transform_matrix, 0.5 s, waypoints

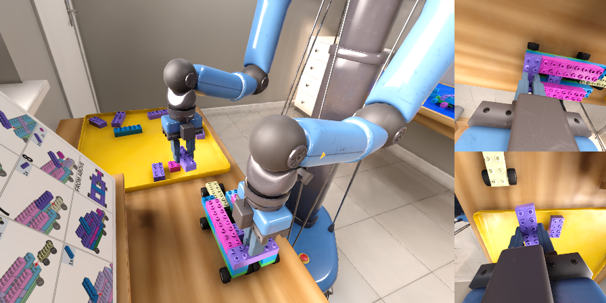R 461 -183 79, 1 0 -100, 97 -25 1, 31. L 534 133 87, 0 0 -100, -39 -92 0, 12. Base. Camera 773 262 472, -61 -55 -57, -70 71 7
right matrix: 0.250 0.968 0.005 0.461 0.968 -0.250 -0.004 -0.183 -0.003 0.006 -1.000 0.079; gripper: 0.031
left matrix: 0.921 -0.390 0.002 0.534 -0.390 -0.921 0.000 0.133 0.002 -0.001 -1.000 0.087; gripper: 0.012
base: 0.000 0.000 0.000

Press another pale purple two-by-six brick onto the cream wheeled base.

right matrix: 0.372 0.928 0.000 0.490 0.928 -0.372 0.000 -0.092 0.000 0.000 -1.000 0.083; gripper: 0.000
left matrix: 0.921 -0.389 0.002 0.533 -0.389 -0.921 0.000 0.134 0.002 -0.001 -1.000 0.082
